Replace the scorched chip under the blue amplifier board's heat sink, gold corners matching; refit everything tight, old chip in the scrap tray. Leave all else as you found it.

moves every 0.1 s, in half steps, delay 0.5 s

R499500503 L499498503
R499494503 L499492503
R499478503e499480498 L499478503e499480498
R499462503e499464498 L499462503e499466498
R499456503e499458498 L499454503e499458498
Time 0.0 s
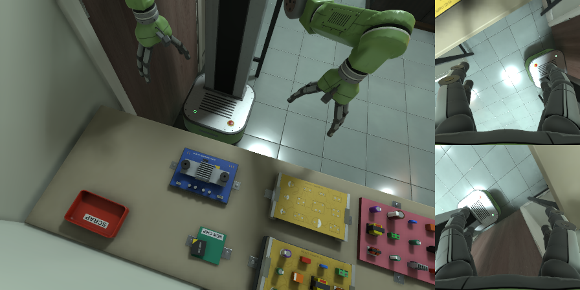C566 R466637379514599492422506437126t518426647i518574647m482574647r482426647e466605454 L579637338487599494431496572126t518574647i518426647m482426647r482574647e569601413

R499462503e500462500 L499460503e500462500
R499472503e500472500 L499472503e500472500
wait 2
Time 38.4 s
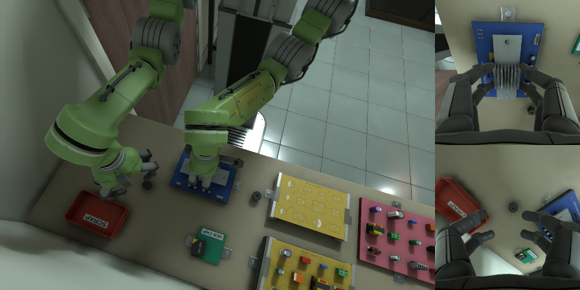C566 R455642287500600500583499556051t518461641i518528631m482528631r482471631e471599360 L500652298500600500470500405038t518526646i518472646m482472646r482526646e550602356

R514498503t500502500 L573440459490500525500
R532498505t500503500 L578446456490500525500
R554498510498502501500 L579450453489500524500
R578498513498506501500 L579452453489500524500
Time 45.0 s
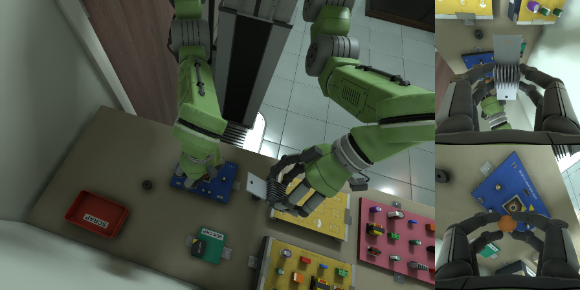C566 R498646293500600500580500559015t518483630i518514631m482514631r482485631e489604367 L538615273451585479480466408038t518526646i518472646m482472646r482526646e575600353

B519511500
hold
hold
hold
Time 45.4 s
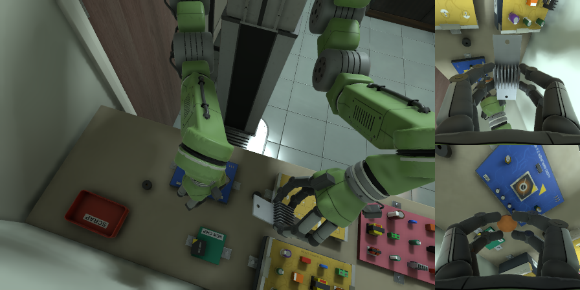C566 R502648273500600501580500559015t518483630i518514631m482514631r482485631e493604350 L543617253451585480480467408038t518526646i518472646m482472646r482526646e579600337

hold
hold
hold
hold
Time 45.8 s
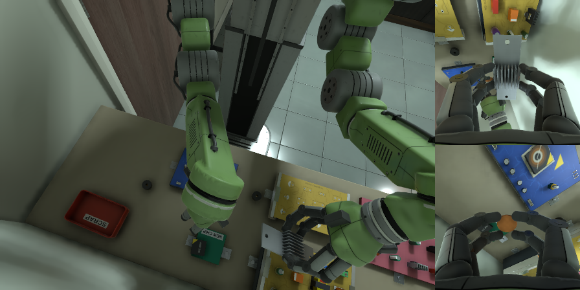C566 R502646272500600500580500559015t518483630i518514631m482514631r482485631e494604346 L543615252451585479480466408038t518526646i518472646m482472646r482526646e580600332

hold
hold
hold
R497500488
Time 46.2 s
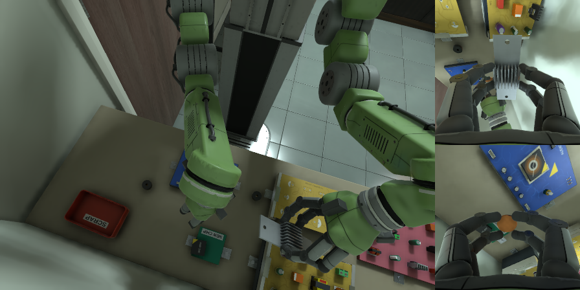C566 R502647271500600500580500559015t518483630i518514631m482514631r482485631e494603345 L543616251451585480480466408038t518526646i518472646m482472646r482526646e580600331

R496506464
R494512439
R494514425
R493510423
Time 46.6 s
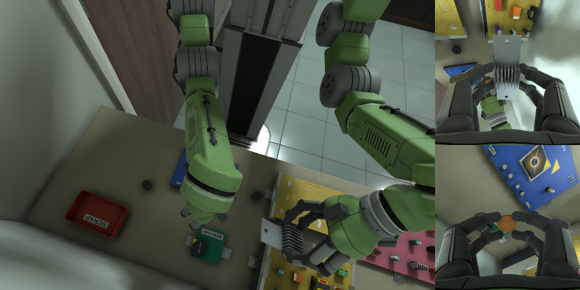C566 R503647271500600500580500559015t518483630i518514631m482514631r482485631e494604345 L543615252451585479480466408038t518526646i518472646m482472646r482526646e580600332

R494508430
R494506447
R496504464
R496502483
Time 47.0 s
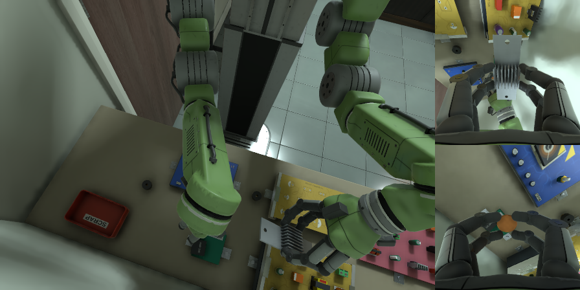C566 R502649259500600501580499559015t518483630i518514631m482514631r482485631e494599335 L543616251451585480480466408038t518526646i518472646m482472646r482526646e580600331

hold
hold
hold
hold
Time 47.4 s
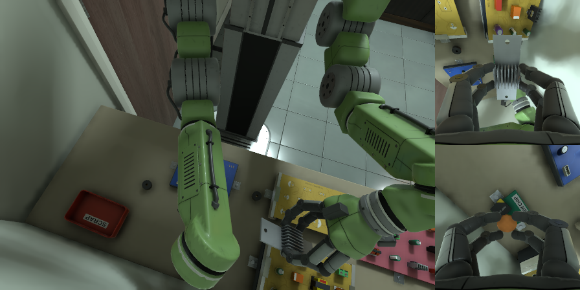C566 R501651246500600501580499559015t518483630i518514631m482514631r482485631e495591324 L543616251451585479480466408038t518526646i518472646m482472646r482526646e580600332

hold
hold
R489516509
R479534516500502500500
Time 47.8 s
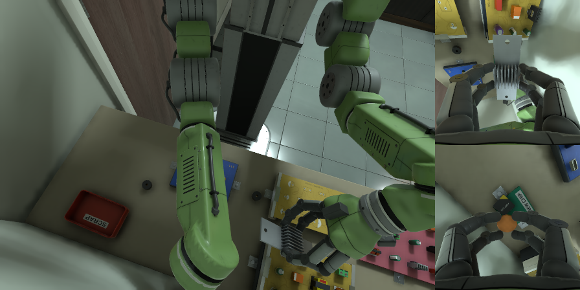C566 R501651246500600500580500559015t518483630i518514631m482514631r482485631e494591323 L543616251451585480480466408038t518526646i518472646m482472646r482526646e580600332

R479546516
R488544510499502498500
R494536506
R498526504
R499510503498500501500
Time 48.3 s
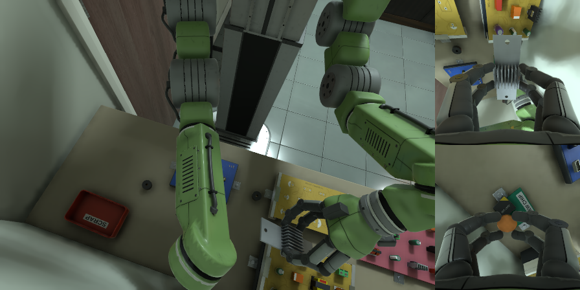C566 R498656248500600500581500559015t518483630i518514631m482514631r482485631e493593325 L544616251451585480480466408038t518526646i518472646m482472646r482526646e580600332

hold
hold
hold
R498502504500502500500t500502499i500495497m500496497r500506497
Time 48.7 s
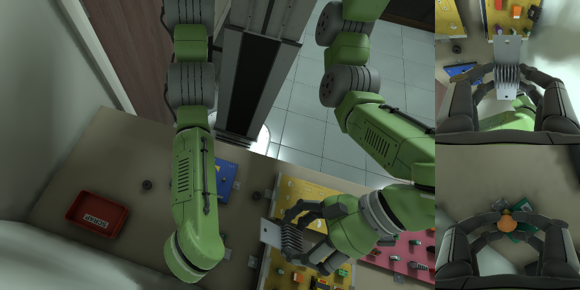C566 R497664248500600500581500558015t518483630i518515631m482514631r482485631e493596325 L543616251451585480480466408038t518526646i518472646m482472646r482526646e580600332

R499502503500504500500t500501500i500498499m500498499r500502499
R499500503500506500500t500499500i500501500m500501500r500499500
R498500504500506500500t500498500r500498500
R498500504500506500500t500497500i500502500m500503500r500497500
Rt500497500i500503500m500503500r500497500
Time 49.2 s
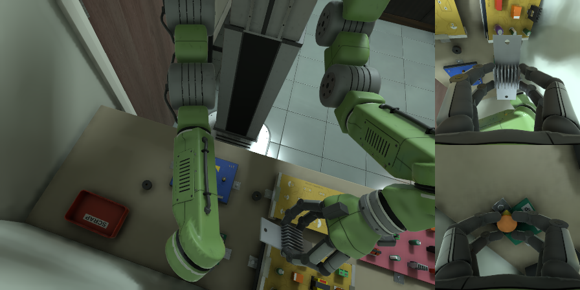C566 R497664248500600500582500557015t518483630i518515630m482514630r482485631e493596326 L543616251451585480480466408038t518526646i518472646m482472646r482526646e580600332

R501498504500504500500t500495500i500507500m500508500r500493500
R501494504500506500500t500497500r500493500
R501478504r500495500
R498458508m500502500r500499500
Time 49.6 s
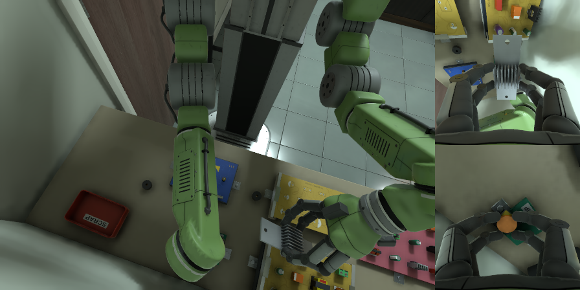C566 R497664248500600500584500554019t518481630i518516630m482515630r482483630e493596326 L543616251451585480480466408038t518526646i518472646m482472646r482526646e580600332

R501440531499502498500
R503432555
R503448582500502500500
R504470598503502501500
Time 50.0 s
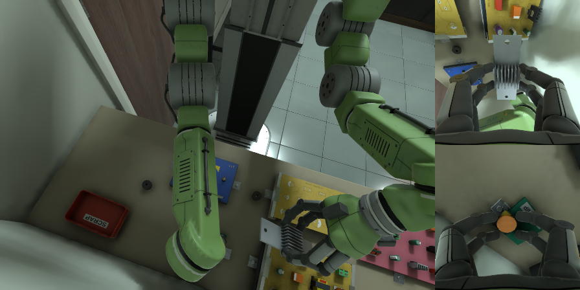C566 R497662248500600500586500552028t518478630i518522631m482522630r482477630e493596326 L543616251451585480480466408038t518526646i518472646m482472646r482526646e580600332

R507490608503502501500 Lm500536484r500467487
R507498608503502501500e499538587
R507504608503504501500
R506508604
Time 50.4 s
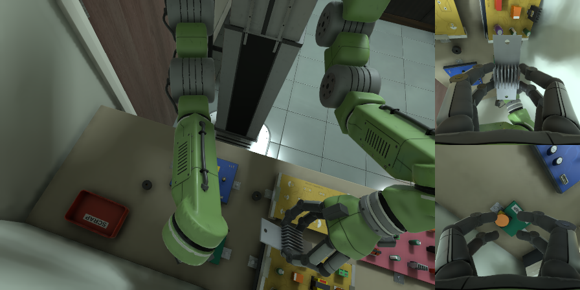C566 R498650258500600498586501551029t518477630i518522631m482522630r482477630e492600336 L543616251451585480480466408038t518526646i518472646m482472646r482526646e580600332

R506524597503502498500e495514587 Le499502498
R506540585503502498500
R503546555
R502544525
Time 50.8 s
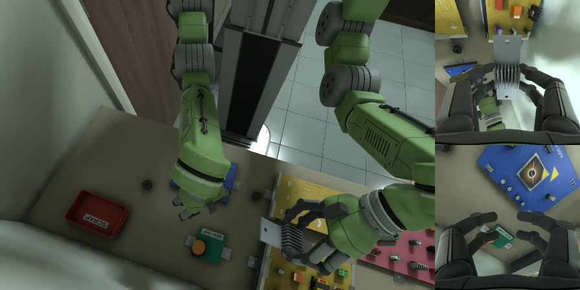C566 R499649281500600498587501549029t518477630i518522631m482522630r482477630e492609356 L543616251451585480480466408038t518526646i518472646m482472646r482526646e580600331

R502534506
R501524502
R499512503
hold
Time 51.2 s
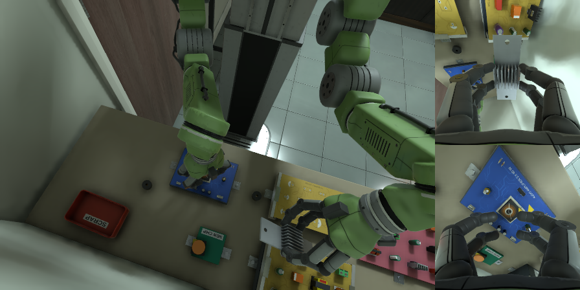C566 R500656297500600499588500547029t518477630i518522631m482522630r482477630e491613372 L543616251451585480480466408038t518526646i518472646m482472646r482526646e580600331

hold
hold
Rt500504500i500497500m500497500r500503500
Rt500506500i500495500m500495500r500505500
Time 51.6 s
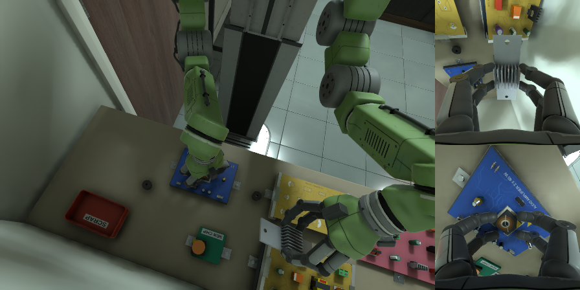C566 R500661298500600500588500547029t518477630i518522631m482522630r482477630e491616373 L543616251451585480480466408038t518526646i518472646m482472646r482526646e580600331

hold
Rt500503500i500495500m500495500r500505500
Rt500502500i500495500m500499500r500502500
Rt500502500i500495500m500501500r500499500
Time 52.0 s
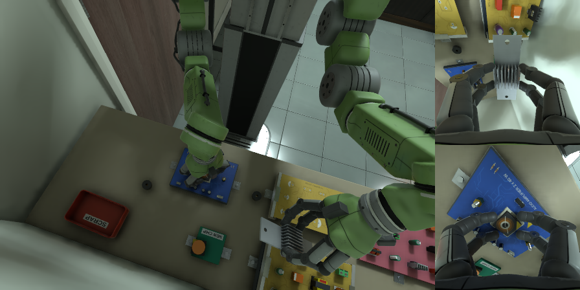C566 R500661298500600500588500547028t518478630i518522631m482522630r482478630e491616373 L543616251451585480480466408038t518526646i518472646m482472646r482526646e580600331

Rt500498500i500495500
Rt500501499i500496498m500494498r500506498
Rt500505496i500490494m500488494r500513494
Rt500510495i500485490m500483491r500518491
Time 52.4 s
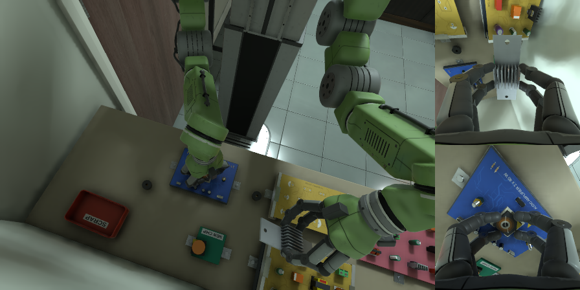C566 R500661298500600500588500547015t518484631i518515631m482519631r482481631e491616373 L543616251451585480480466408038t518526646i518472646m482472646r482526646e580600331

Rt500508495i500486491
Rr500517491
R500498500
R500490500
R500482500t500509495i500484490m500482490r500518490
R498474501498502501500t500510494i500483488m500481489r500520488
R498468501498504501500t500511493i500481487m500479487r500522487
R487462499498510501500
R468450492498516501500
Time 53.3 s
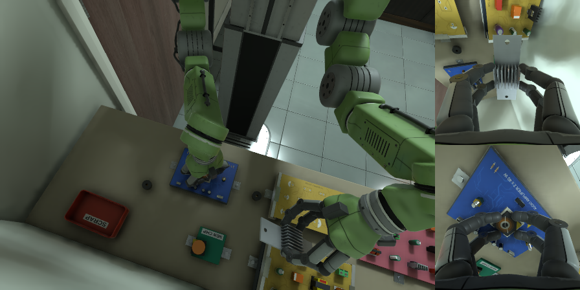C566 R500661298500600500588500548014t518484630i518514631m482518631r482481631e491616373 L543616251451585480480466408038t518526646i518472646m482472646r482526646e580600331

R439456480497524502500
R414470468495530503500
R402484464494532502500
R399494463494530502500
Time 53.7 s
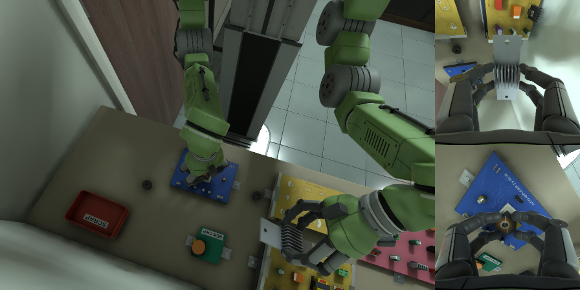C566 R499655297500600499590501544014t518484630i518514631m482518631r482481631e491613372 L543616251451585480480466408038t518526646i518472646m482472646r482526646e580600331

R398498464492530503500
R398498464492532503500
R399498463491532501500
R398498462489532502500e463500462
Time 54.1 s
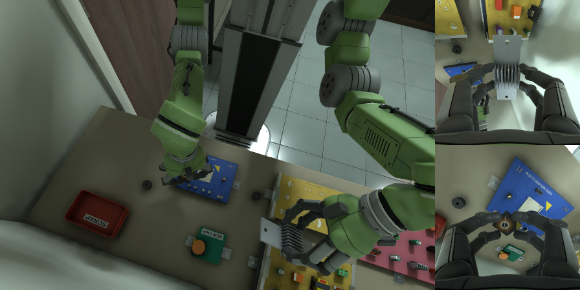C566 R483648291498600496597503525014t518484630i518514631m482518631r482481631e487609367 L543616251451585480480466408038t518526646i518472646m482472646r482526646e580600331

R399500463489530502500e459500460 Le499502496
R399500463491530501500
R401498462491530501500
R406500466491528501500
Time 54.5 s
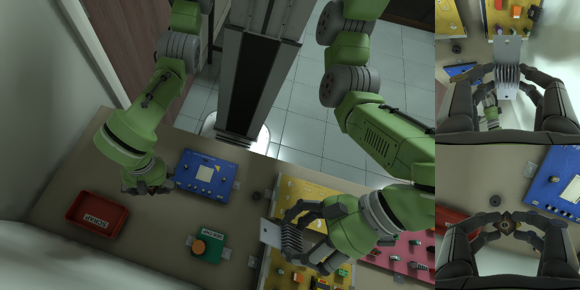C566 R458648281496600491600504499014t518484630i518514631m482518631r482481631e480608359 L543616251451585479480466408038t518526646i518472646m482472646r482526646e580600331

R429504475492522503500i500481488r500523486
R452506486494516502500
R478504493
R494500499
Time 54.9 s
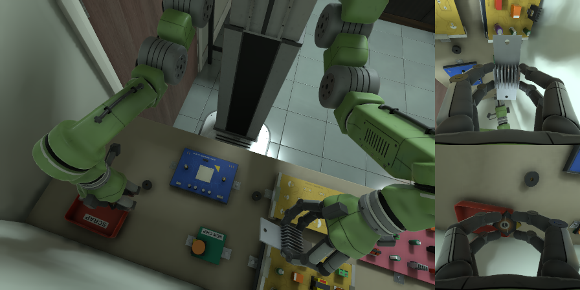C566 R436648272494599487597503477014t518484630i518514631m482518631r482481631e471606351 L543616251451585479480466408038t518526646i518472646m482472646r482526646e580600331

hold
hold
hold
hold
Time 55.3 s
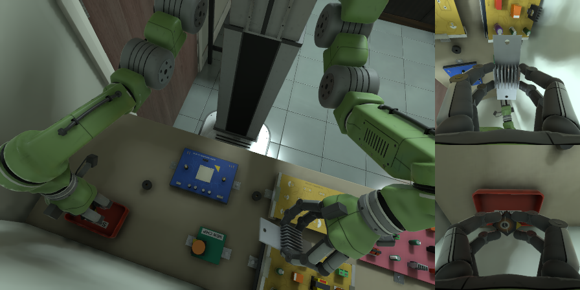C566 R427649269493599485595502468014t518484630i518514631m482518631r482481631e465604347 L543616251451585480480466408038t518526646i518472646m482472646r482526646e580600331

hold
hold
hold
R503498501
hold
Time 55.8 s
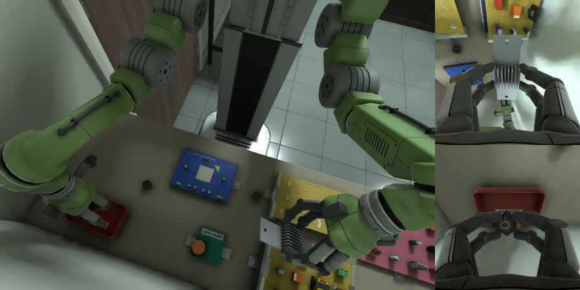C566 R428649269492598484595502468014t518484630i518514631m482518631r482481631e465604347 L543616251451585480480466408038t518526646i518472646m482472646r482526646e580600331

hold
R501498502500502500500
hold
R501502502
R503522501
R502542499i500482489m500479487r500523485
R503554501
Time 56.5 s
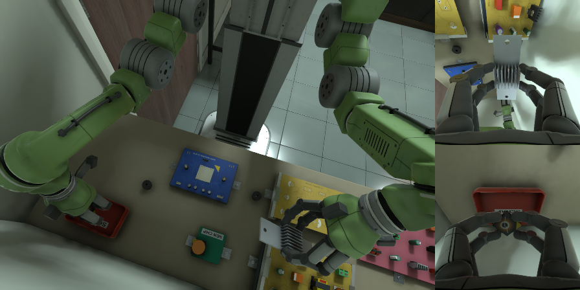C566 R428649269492598484595502468014t518484630i518514631m482518631r482481631e465604347 L543616251451585480480466408038t518526646i518472646m482472646r482526646e580600331

R501554502
R501542502
R501524502498502501500
R501510502
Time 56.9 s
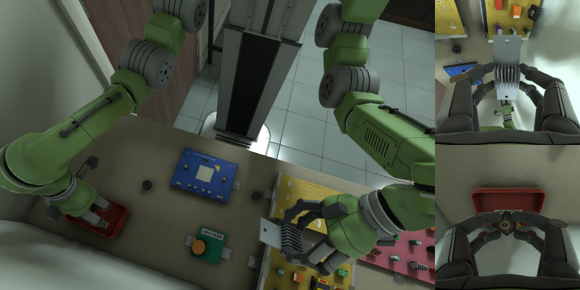C566 R428652268492599485594502467014t518484630i518514631m482518631r482481631e466605347 L543616251451585480480466408038t518526646i518472646m482472646r482526646e580600331

hold
hold
hold
R501498502500498500500t500509495i500486493m500483491r500518490
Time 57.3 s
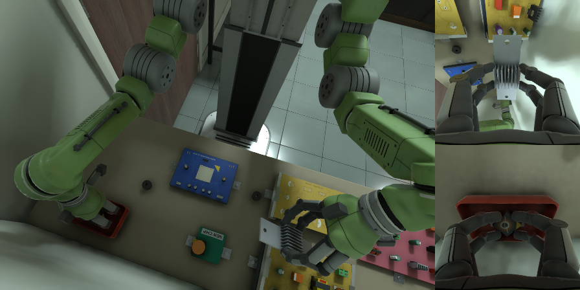C566 R428663268492599485594502466014t518484630i518514631m482518631r482481631e466608348 L543616251451585480480466408038t518526646i518472646m482472646r482526646e580600331

R501498502500496500500t500503498i500495498m500494497r500507497
R499498503500494500500t500499500i500501500m500501500r500499500
R501498504500494500500t500498500
Rt500497500i500502500m500503500r500498500
R501498502501496502500t500496500i500505500m500504500r500496500
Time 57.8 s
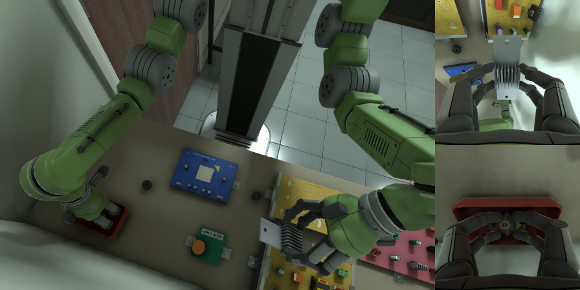C566 R428664268492598484594502466014t518484630i518514631m482518631r482481631e466609348 L543616251451585480480466408038t518526646i518472646m482472646r482526646e580600331

R501498502501494502500i500506500m500502500r500499500
R501496502500494500500
R501482502 Li500536486r500467486
R503462501500498500500r500501500
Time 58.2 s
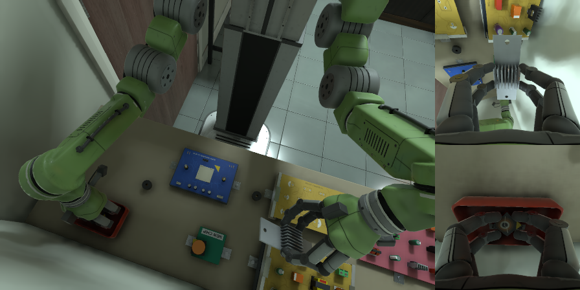C566 R428664268493598484595502470017t519482630i518515631m482519631r482480631e466609348 L543616251451585480480466408038t518526646i518472646m482472646r482526646e580600331

R515440497503490501500r500501500
R535428491506480501500r500501500
R564442482507472503500r500500499
R588466473508468502500
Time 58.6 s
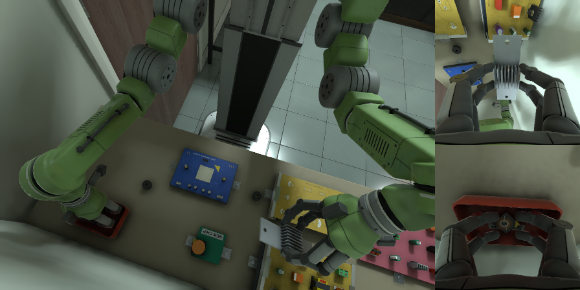C566 R428662268493598484596503474025t519480630i518521631m482521631r482478631e466608348 L543616251451585480480466408038t518526646i518472646m482472646r482526646e580600331

R600484470510468501500
R603492468507468500500
R604498470507466500500
R603498471506466498500
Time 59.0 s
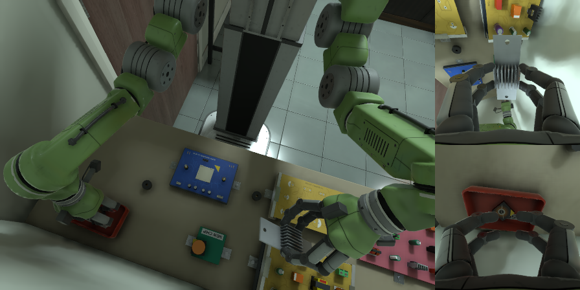C566 R436650266493599486599505486026t519479630i518521631m482521631r482479631e468603345 L543616251451585480480466408038t518526646i518472646m482472646r482526646e580600331

R604496470506466498500
R604498470508468497500
R603500468508468497500
R602500469506466498500
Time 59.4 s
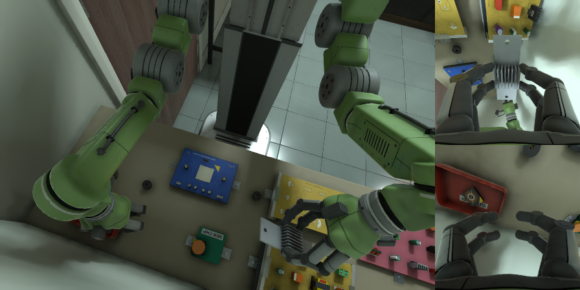C566 R455648260495599490600506508026t519479630i518521631m482521631r482479630e477600340 L543616251451585480480466408038t518526646i518472646m482472646r482526646e580600331

R598504471505466497500
R591510474505470497500
R566520483502476496500
R538524492501484497500
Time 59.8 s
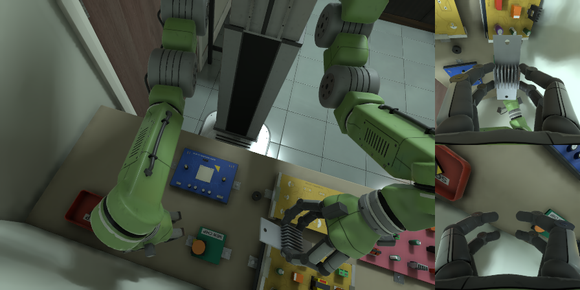C566 R480648253498600496594504535026t519479630i518521631m482521631r482479630e485595332 L543616251451585479480466408038t518526646i518472646m482472646r482526646e580600331

R516516499499492498500
hold
hold
hold
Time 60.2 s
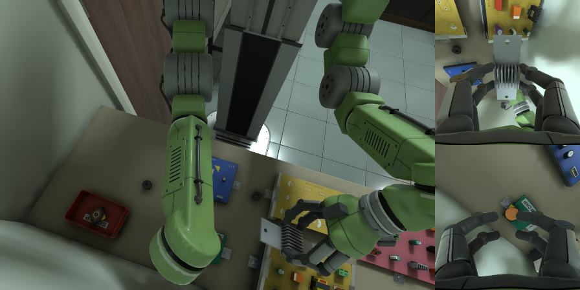C566 R499651247499600500583501555026t519479630i518521631m482521631r482479630e494590325 L544616251451585480480466408038t518526646i518472646m482472646r482526646e580600331

hold
hold
hold
hold
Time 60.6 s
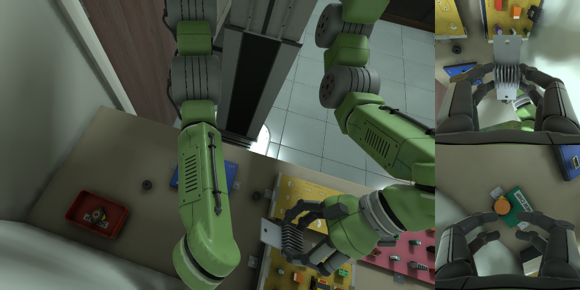C566 R501653246500600500581500558026t519479630i518521631m482521631r482479630e495590324 L543616251451585480480466408038t518526646i518472646m482472646r482526646e580600331

R498498504
R496498505
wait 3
R486516507t500498501i500502500m500502500r500498500
R474532512
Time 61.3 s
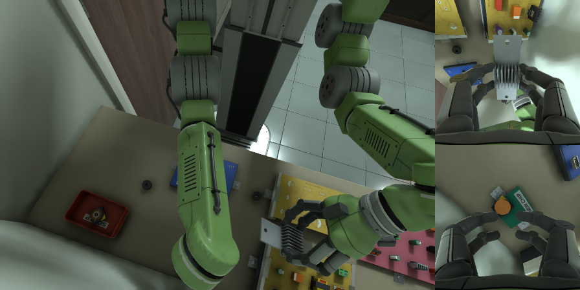C566 R501653246500600500581500558026t519479630i518521631m482521631r482479630e494590324 L543616251451585480480466408038t518526646i518472646m482472646r482526646e580600331

R476542514r500499500
R485542510
R493536507500500500500
R498524504
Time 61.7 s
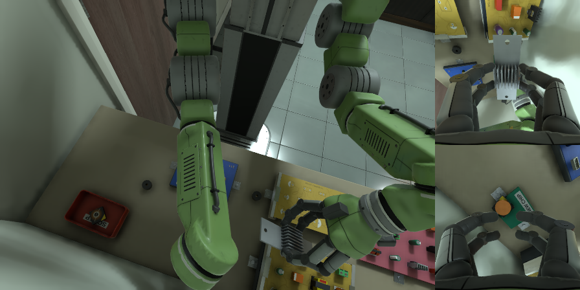C566 R500654247500600500581500558026t519479630i518521631m482521631r482479630e494591325 L544616251451585480480466408038t518526646i518472646m482472646r482526646e580600331

R501512502
hold
hold
hold
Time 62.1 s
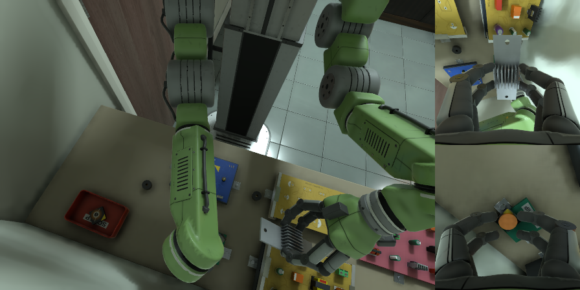C566 R496664248500600500581500558029t519477631i518523631m482523631r482477631e492595326 L543616251451585480480466408038t518526646i518472646m482472646r482526646e580600331

Rt500506500i500495500m500494500r500505500
hold
Ri500495500r500505500
Rt500503500i500494500m500494500r500505500
Ri500495500m500499500r500501500
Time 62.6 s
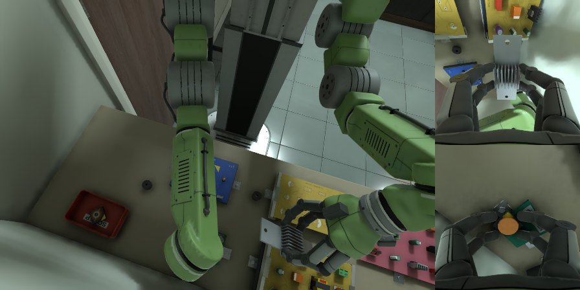C566 R496665248500600500581500558029t519478631i518523631m482523631r482478631e492595326 L543616251451585480480466408038t518526646i518472646m482472646r482526646e580600331

Rt500497500i500495500
Rt500500498i500496498m500495497r500504498
Rt500505496i500491494m500489494r500511494
Rt500508495i500487492m500486492r500515492
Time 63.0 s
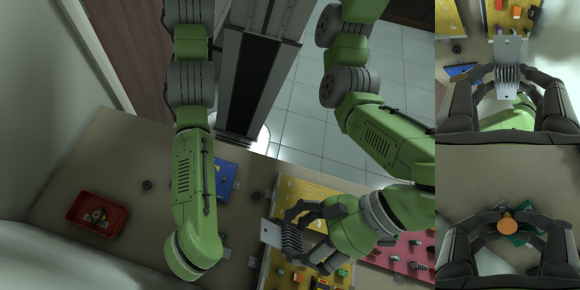C566 R496665248500600500581500558018t519483631i518517631m482517631r482482631e492595326 L543616251451585480480466408038t518526646i518472646m482472646r482526646e580600331

Rt500508496m500485492r500516492
R498494504i500486492
R498486504
R499474503500506500500t500508495r500517491
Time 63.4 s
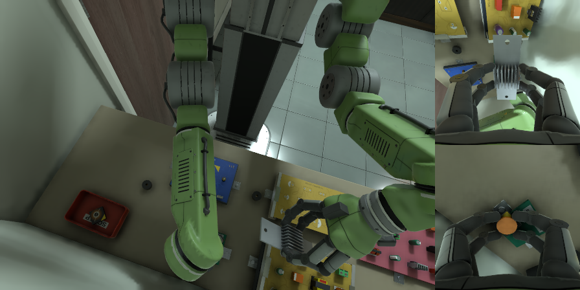C566 R497665248500600500581500558017t519483630i518515631m482516631r482481631e492595326 L543616251451585480480466408038t518526646i518472646m482472646r482526646e580600331

R501466504500516500500t500509495i500485491m500485491
R500454514500532500500m500484491e501498509
R501440531500552500500r500518490e499508520
R502440551500562500500i500484490m500483490
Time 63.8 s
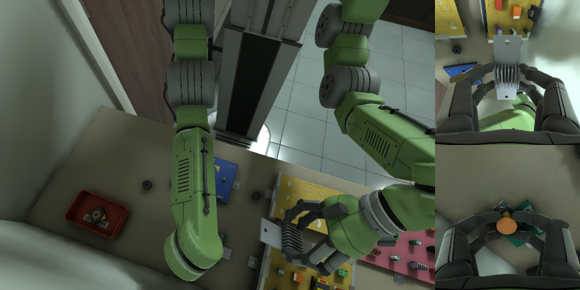C566 R496664248500600500581500558016t519483630i518515631m482516631r482482631e492595326 L543616251451585480480466408038t518526646i518472646m482472646r482526646e580600331

R505454569502568499500t499509494r500519489
R504474583502568499500
R505486588502568499500
R506496589503570501500
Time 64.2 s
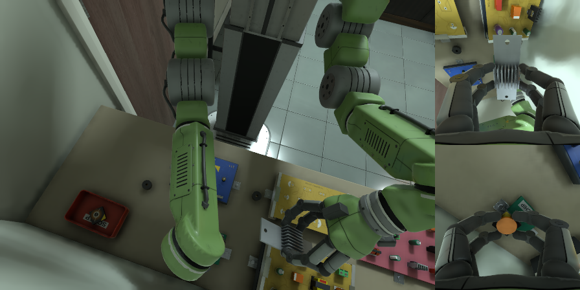C566 R497652252500600499595500532016t519483630i518515631m482516631r482482631e492595329 L543616251451585480480466408038t518526646i518472646m482472646r482526646e580600331

R505500588503570501500
R506502589502568499500
R506504589502568499500
R505512588503568498500
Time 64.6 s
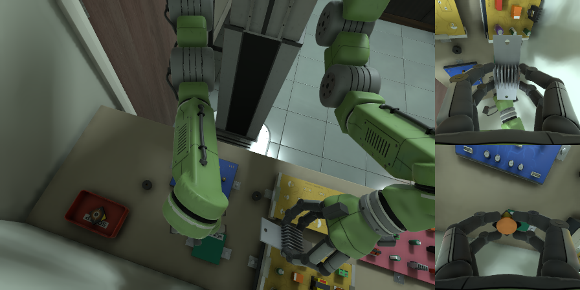C566 R497647269500600499599500483016t519483630i518515631m482516631r482482631e492600343 L543616251451585480480466408038t518526646i518472646m482472646r482526646e580600332

R505526580504568499500
R505534562503558501500
R501534535502542499500
R500526514502524499500
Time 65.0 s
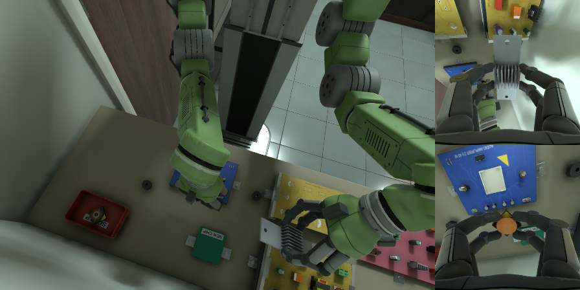C566 R498648285500600499582499442016t519483630i518515631m482516631r482482631e492602361 L543616251451585480480466408038t518526646i518472646m482472646r482526646e580600331

R499514506500510500500
hold
R501498504500500500500
hold
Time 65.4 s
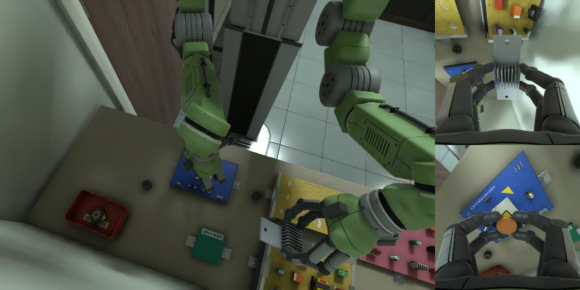C566 R499654297500600500551500414016t519483630i518515631m482516631r482482631e491604373 L543616251451585480480466408038t518526646i518472646m482472646r482526646e580600331

hold
hold
hold
hold
